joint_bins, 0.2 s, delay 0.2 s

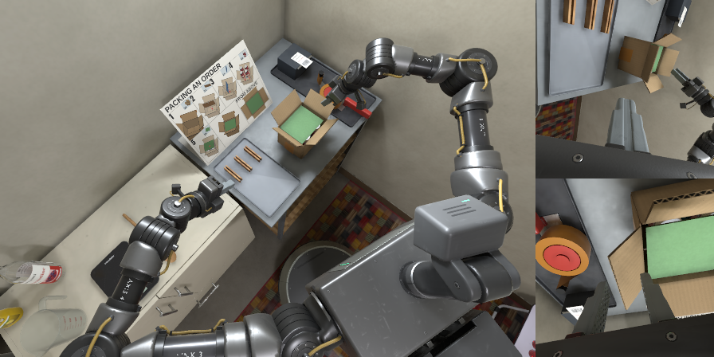R joints 102 39 -96 94 -71 -5 124, 640 -257 191, 39 13 -91, -37 93 -3, 38. L joints 123 65 -122 123 -28 19 -1, 489 224 272, 26 -75 -60, 20 -57 80, 0. Torso joints 782. Base. Camera 186 244 1036, 32 -16 -93, -50 -87 -2

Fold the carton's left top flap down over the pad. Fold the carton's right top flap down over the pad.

126 127 128 128 129 126 128 88 109 103 127 113 151 124 123 0 128 128 128 128
